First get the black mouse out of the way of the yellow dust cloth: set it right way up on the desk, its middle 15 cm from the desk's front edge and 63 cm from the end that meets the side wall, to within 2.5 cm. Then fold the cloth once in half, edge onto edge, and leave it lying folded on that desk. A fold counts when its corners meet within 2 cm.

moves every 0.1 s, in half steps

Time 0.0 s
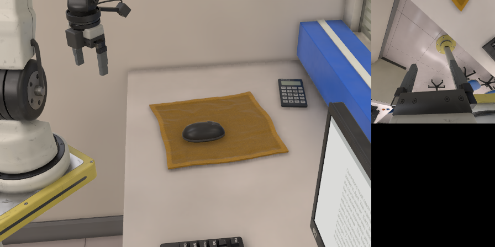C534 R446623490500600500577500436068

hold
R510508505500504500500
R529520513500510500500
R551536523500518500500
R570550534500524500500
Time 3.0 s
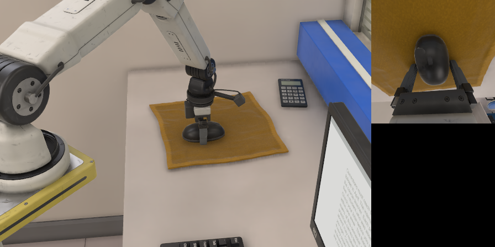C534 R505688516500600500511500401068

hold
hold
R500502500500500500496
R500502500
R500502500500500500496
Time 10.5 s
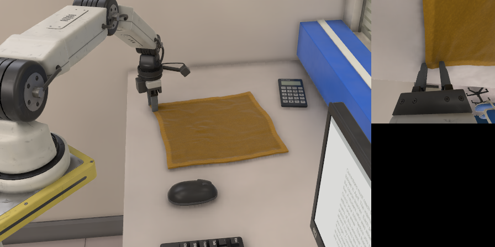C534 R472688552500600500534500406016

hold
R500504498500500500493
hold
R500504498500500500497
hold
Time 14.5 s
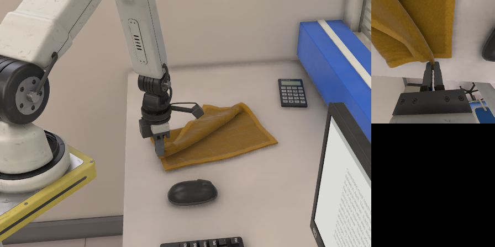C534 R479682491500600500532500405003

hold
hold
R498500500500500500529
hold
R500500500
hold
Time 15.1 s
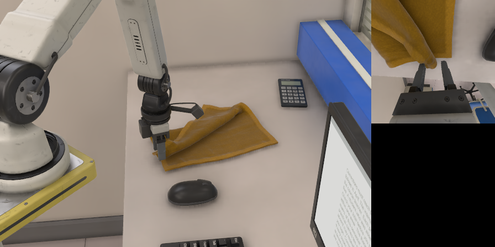C534 R479683491500600500532500405032

hold
hold
R500486500502496500500
R502464498502488500500
R511446511504480498500
R524442537506474496500
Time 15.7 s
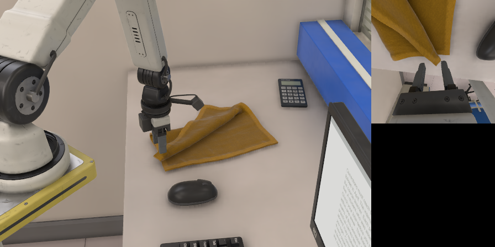C534 R480676491501600502539501408032

R537456564506470494500
R548482584506468494500
R553502595506468494500
R555508599506468492500
R553508599506466492500
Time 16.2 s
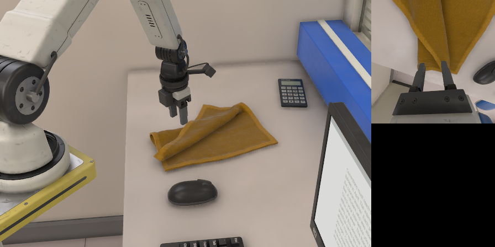C534 R493671513506600508564502423032

R553506599506466494500
R553508597506468494500
R551508594506470494500
R546510586506472494500
R540514574506476494500
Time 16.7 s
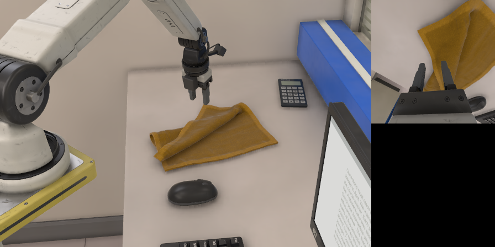C534 R505673536508599513582501443032

R535520564506478496500
R529524555504480496500
R524526543504484496500
R516522529504490498500
R507512514
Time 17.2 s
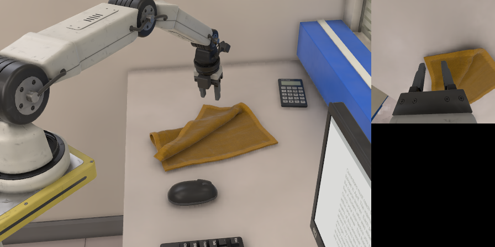C534 R513679550508598518591500459032

hold
hold
hold
R500512504502492498500
R500524508502484498500
R500534506502486500500
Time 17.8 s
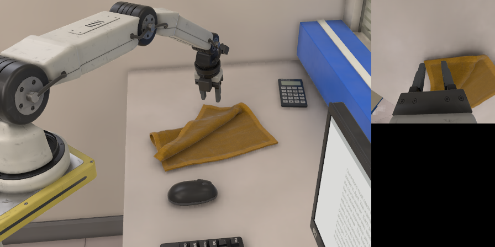C534 R513683552508598520594500465032

R500532504
R500524502502498500500
R500514502500498500492
R500508500
R500506498500500500492
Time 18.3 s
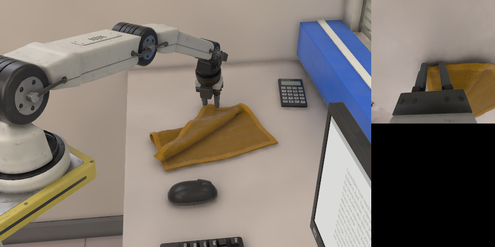C534 R513688553507598521595500468024

hold
R500502500500500500493
hold
R498502500500500500496
hold
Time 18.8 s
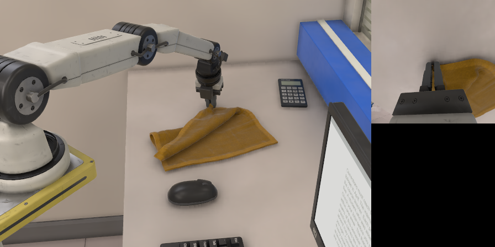C534 R513688553507597521595500468005

R500502498500500500497
hold
R500500498
R504484494496506502500
R507462486490512503500
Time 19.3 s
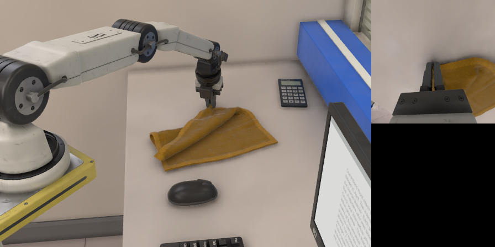C534 R513687552507598520594500466004

R515440475486518503500
R520430469484522505500
R522436467486526507500
R522450467488530509500
R526458465490532509500
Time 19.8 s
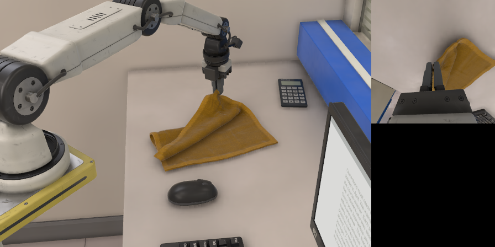C534 R518672544505600507585500447004

R528462465490532509500
R532468462492534506500
R536474460494534504500
R540480458496532504500
R542486458498530502500
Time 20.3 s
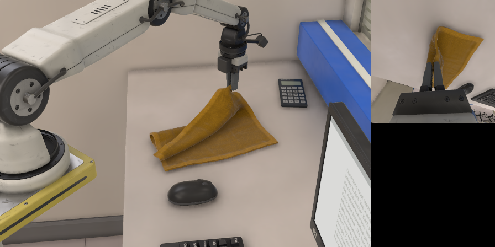C534 R527663534500600500566500425004

R534492466498526500500
R523496477500518500500
R511500487500510500500
hold
hold
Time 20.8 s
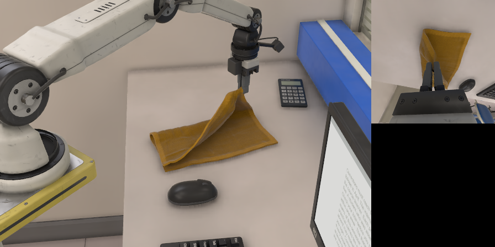C534 R533662529500600500554500416004

hold
hold
R515510485500508500500
R531524470500516500500
R542538458500524500500
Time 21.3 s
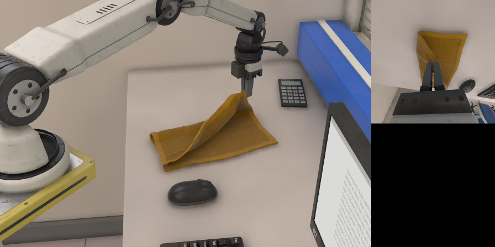C534 R535664527500600500551500414004

R546548454500526500500
R544558456500522500500
R534566462500514500500
R523558473500508498500
R515544483
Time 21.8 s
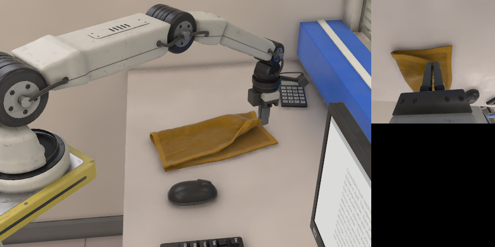C534 R545678516500600500536500407004

R508524494
R502508498
hold
hold
hold
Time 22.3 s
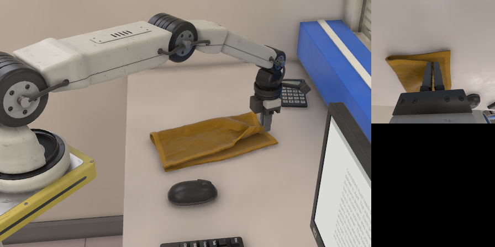C534 R546683514500600500535500406004

R500500500500500500540
R500500500500500500540
R500500500500500500540
R500500500500500500540
R500500500500500500522
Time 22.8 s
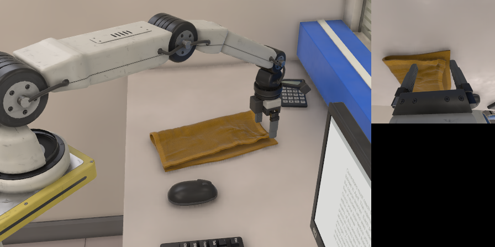C534 R546683514500600500535500406068

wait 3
R500502498
R507508482
R514512463
R519492445
R517460439
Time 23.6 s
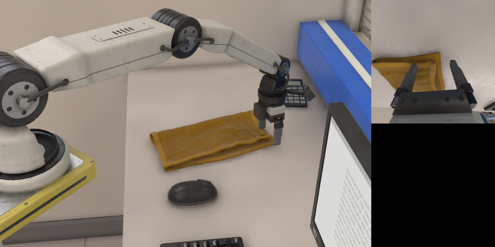C534 R549683507500600500535500406068

R506426452
R488408471
R477404483
R469414488
R472434493
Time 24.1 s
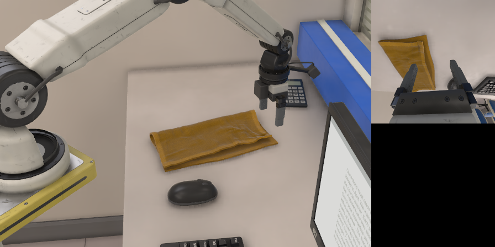C534 R547663499501600500535500406068

R480454495
R490478497
R496494500
hold
hold
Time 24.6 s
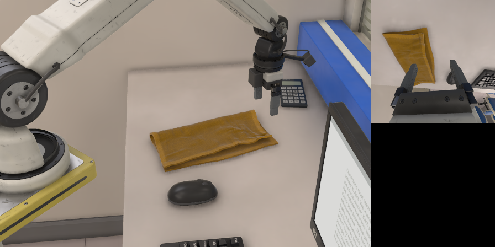C534 R543655499500600500535500406068

R505514514500500502492
R507530528
R510550544500500500500
R513562553500500498492
R514570547
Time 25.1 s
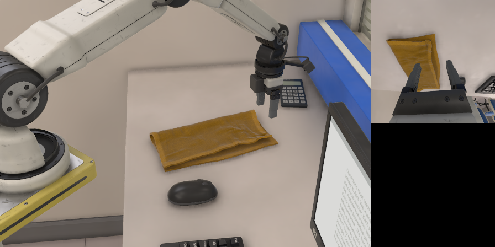C534 R545663506500600500535500406052

R514570537500498500492
R511558523
R509540512502500500494
R504520504
R502508500
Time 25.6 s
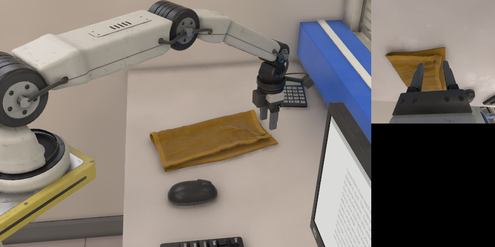C534 R548677513500600500536500407038

hold
hold
R496520494500500500506
R491538490
R494544492
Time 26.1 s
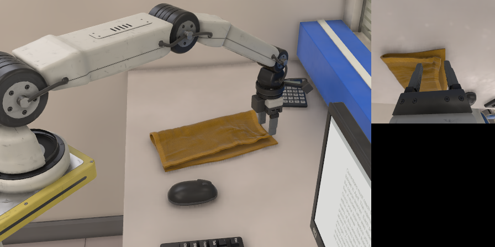C534 R547682512500600500536500407044

R498534498
R500520500
hold
hold
R500500500500500500492
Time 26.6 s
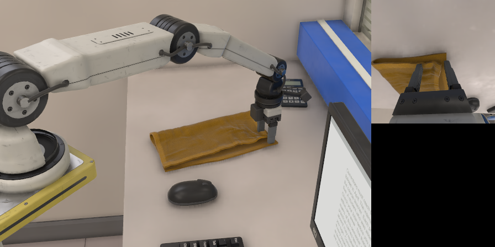C534 R546686511500600500536500407044

hold
R500500500500500500492
hold
R500500500500500500492
hold
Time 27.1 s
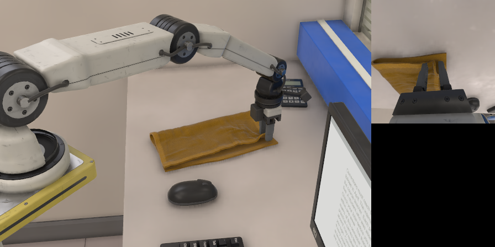C534 R546686511500600500536500407021

R500500500500500500492
hold
R500500500500500500495
hold
R500500500500500500497
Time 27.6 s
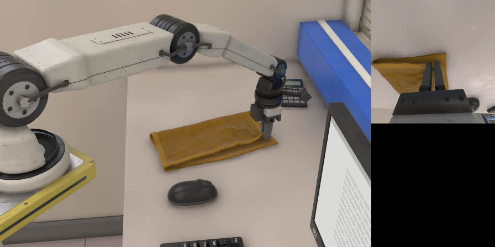C534 R547686511500600500536500407005

hold
hold
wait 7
R500496500
R494478502
R486458507
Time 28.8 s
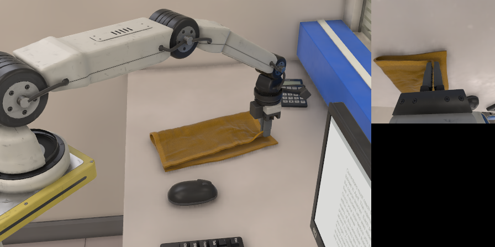C534 R546683512500600500536500407003

R480442509
R476436509
R473436511
R471438514
R475448511
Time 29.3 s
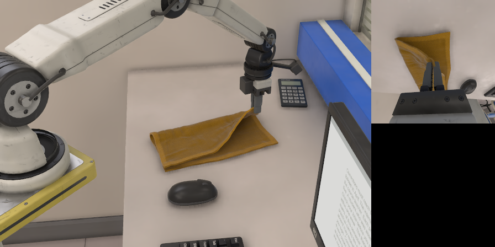C534 R539667515500600500535500407003

R478460509
R486478505
hold
hold
hold
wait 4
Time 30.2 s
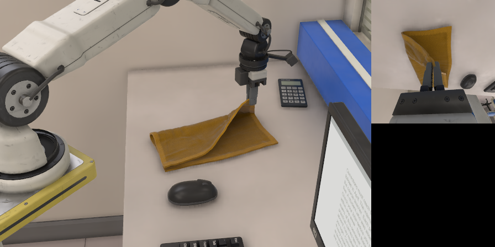C534 R537663515500600500536500407003

R514518491
R525536485
R533550480
R535552480
R535556482
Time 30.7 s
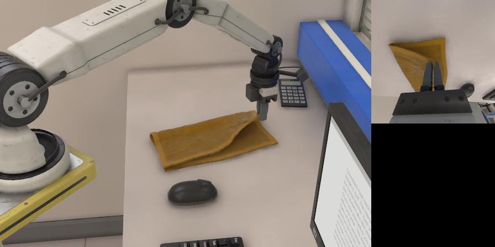C534 R544674511500600500536500407003

R531558488
R526552495
R520542497
R510524499
hold
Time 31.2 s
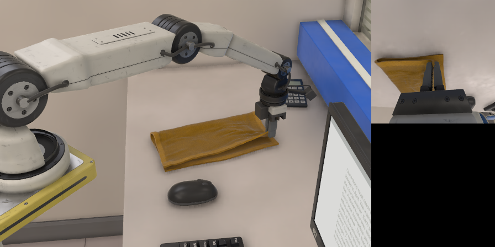C534 R549684510500600500536500407003

hold
hold
hold
R500500500500500500539
hold
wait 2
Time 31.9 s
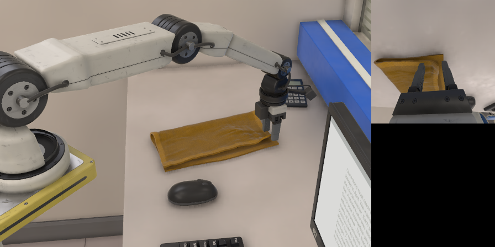C534 R549684510500600500536500407042

hold
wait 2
R502506494
R507514486
R511516475
R514508469
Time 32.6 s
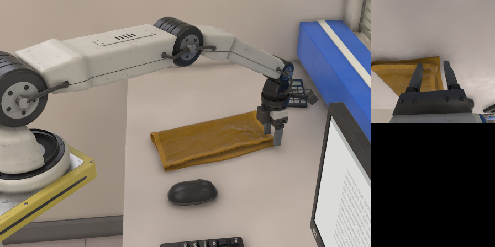C534 R550687507500600500535500407042

R514500467
R514498467
R509486474
R499466482500500500526
R489446489
